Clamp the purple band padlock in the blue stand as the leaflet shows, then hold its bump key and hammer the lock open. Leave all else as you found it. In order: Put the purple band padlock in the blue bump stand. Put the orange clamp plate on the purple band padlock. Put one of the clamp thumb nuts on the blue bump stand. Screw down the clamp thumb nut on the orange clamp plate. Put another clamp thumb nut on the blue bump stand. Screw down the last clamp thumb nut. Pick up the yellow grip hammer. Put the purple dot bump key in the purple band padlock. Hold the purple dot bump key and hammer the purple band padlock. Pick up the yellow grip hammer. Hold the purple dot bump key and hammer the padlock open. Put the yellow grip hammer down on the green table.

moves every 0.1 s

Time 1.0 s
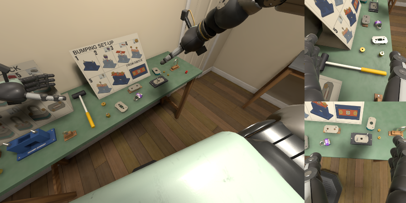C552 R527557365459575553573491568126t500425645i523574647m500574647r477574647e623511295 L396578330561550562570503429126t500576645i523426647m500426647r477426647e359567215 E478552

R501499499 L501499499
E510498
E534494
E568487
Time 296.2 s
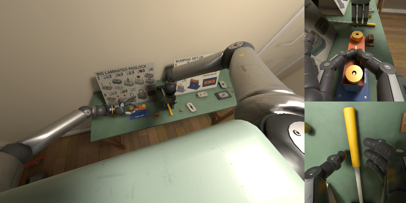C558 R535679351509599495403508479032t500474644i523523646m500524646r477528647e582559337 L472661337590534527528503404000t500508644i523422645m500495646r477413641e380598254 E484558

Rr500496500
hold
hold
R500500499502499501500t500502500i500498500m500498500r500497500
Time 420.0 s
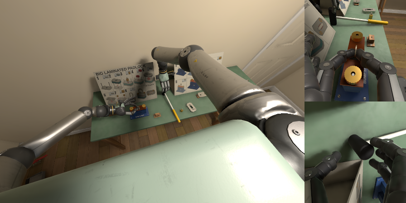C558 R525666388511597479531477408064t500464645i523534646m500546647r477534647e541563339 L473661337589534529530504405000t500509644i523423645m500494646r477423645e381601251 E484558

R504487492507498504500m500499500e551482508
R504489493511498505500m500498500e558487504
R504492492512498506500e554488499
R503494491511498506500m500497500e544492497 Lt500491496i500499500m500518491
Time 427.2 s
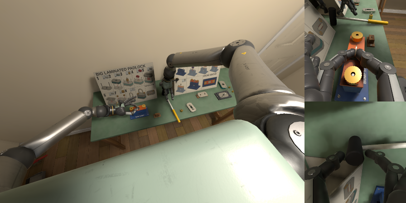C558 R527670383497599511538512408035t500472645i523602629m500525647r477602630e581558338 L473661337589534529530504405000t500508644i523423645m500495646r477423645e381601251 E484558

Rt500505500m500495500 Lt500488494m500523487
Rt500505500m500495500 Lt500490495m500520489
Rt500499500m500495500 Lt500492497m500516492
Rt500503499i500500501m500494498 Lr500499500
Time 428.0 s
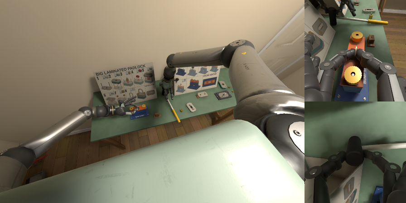C558 R527670383497599511538512408027t500475644i523597634m500520646r477595635e581558338 L473661337589534529530504405000t500508644i523422645m500495646r477423645e381601251 E484558

Ri500494505r500493505 Lt500490495i500501500m500520489
Ri500493505r500493504 Lt500492497m500517492
Ri500493505r500493504 Lt500490495m500520489r500499500
Ri500493504r500493504 Lt500492497m500517492
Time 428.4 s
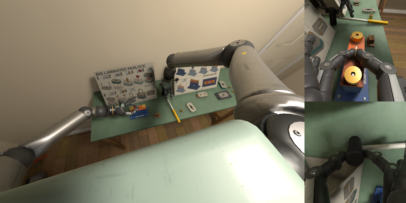C558 R527670383497599511538512408027t500475644i523590639m500520646r477587640e581558338 L473661337589534529530504405000t500509644i523423645m500495647r477423645e381601251 E484558

Ri500494504r500493504 Lt500490495i500499500m500520489
R500498498500500501500i500495503r500493504 Lt500492497m500517492
R498497495498498504500i500496502r500494503 Lt500490495m500520489
R496496492496495507500 Lt500492496i500501500m500517491
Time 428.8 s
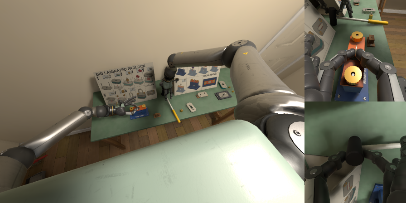C558 R526669382493599509539511409027t500475644i523583643m500520646r477579644e582558337 L473661337589534529530504405000t500509644i523422645m500495647r477423645e381601251 E484558

R494496489495493509500
R494497488495493509500i500497501 Lt500492497
R493498488495493510500 Lt500490495i500499500m500520489
R494499489494493510500 Lt500487494m500523487
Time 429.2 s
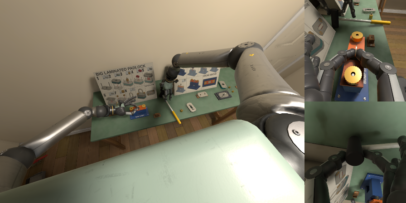C558 R523669377479598500547511412027t500476644i523580644m500520646r477578645e587559335 L473661337589534529530504405000t500509644i523422645m500495646r477423645e381601251 E484558

R496500491494494510500i500497501r500499500 Lt500485493m500526485
R500501494494496510500 Lt500488494m500523487
R503502497495498509500 Lt500490495i500501500m500520489
R504501500496499507500 Lt500492497m500516492
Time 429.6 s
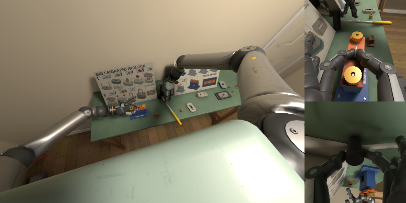C558 R522670375466593491550510414027t500476644i523577645m500520646r477577645e591561334 L473661337589534529530504405000t500509644i523423645m500495646r477423645e381601251 E484558

Lt500491496m500518490
Lt500489495m500521488
Lt500486494i500499500m500524486
R500499499500500500500 Lt500484492m500527483
Rt500513496m500481493 Lt500481490m500531479
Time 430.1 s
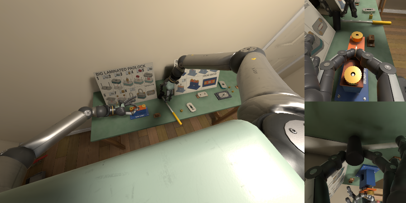C558 R523670375464593490550510414027t500476644i523577645m500520646r477577645e591562333 L473661337589534529530504405000t500508644i523422645m500495646r477423645e381601251 E484558

Rt500511497m500484495 Lt500487494i500501500m500524486r500501500
R501499499t500509498m500486496 Lt500490496m500520490
R504500499502501496500t500508498m500488496 Lt500488494m500523487
R506501500504503493500t500507498m500488496 Lt500486493m500526485r500499500
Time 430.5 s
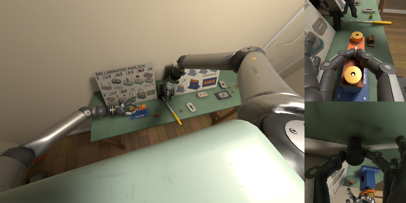C558 R524670376467594492550510414028t500476645i523577645m500521647r477577645e591561333 L473661337589534529530504405000t500508644i523423645m500495647r477424646e381601251 E484558

R507501500504503492500m500489496 Lt500484491i500499500m500529481
R508502500503503492500t500506499m500490497 Lt500486493m500526484
R507503501503503493500m500491497 Lt500484492m500529482
R507503501503502493500i500501500r500501500 Lt500486493i500501500m500526484
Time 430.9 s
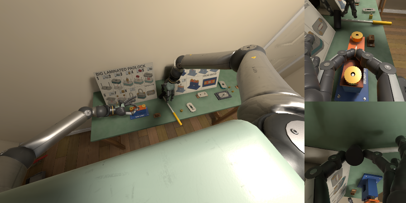C558 R527671377477597498547510412028t500475645i523577645m500521646r477577645e590560334 L473661337589534529530504405000t500508644i523422645m500495646r477423646e381601251 E484558

R507503500502502494500t500506498i500502499r500502500 Lt500492497i500502501m500517491r500501500
R506503500501502495500m500492498r500502499 Lt500492496i500501500m500518490
Lt500493497m500517492
R501500499i500502499r500501499 Lt500490495i500499499m500520489r500499499
